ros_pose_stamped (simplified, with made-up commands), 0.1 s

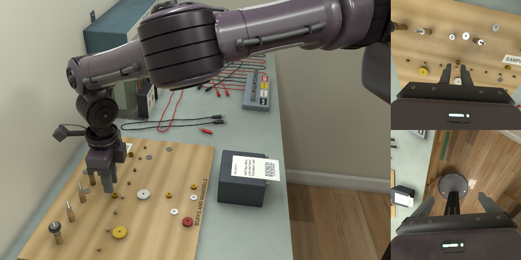R 300 -67 323, 0 0 -100, 0 -100 0, 110. L 245 636 62, 0 0 -100, 93 -38 0, 23. Base. Camera -377 631 635, 78 -25 -58, -30 -95 1
right_pose: {position: {x: 0.2997, y: -0.0672, z: 0.3227}, orientation: {x: 1.000, y: 0.000, z: -0.001, w: 0.001}}
right_gripper: {position: 0.1100}
left_pose: {position: {x: 0.2454, y: 0.6355, z: 0.0621}, orientation: {x: -0.829, y: -0.559, z: 0.000, w: 0.000}}
left_gripper: {position: 0.0226}
base: {forward: 0.0000, left: 0.0000, turn_left: 0.000}

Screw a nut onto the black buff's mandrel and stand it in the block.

right_pose: {position: {x: 0.2999, y: -0.0675, z: 0.3226}, orientation: {x: 1.000, y: 0.000, z: 0.000, w: 0.000}}
left_pose: {position: {x: 0.2494, y: 0.6303, z: 0.0508}, orientation: {x: -0.842, y: -0.540, z: -0.002, w: -0.003}}
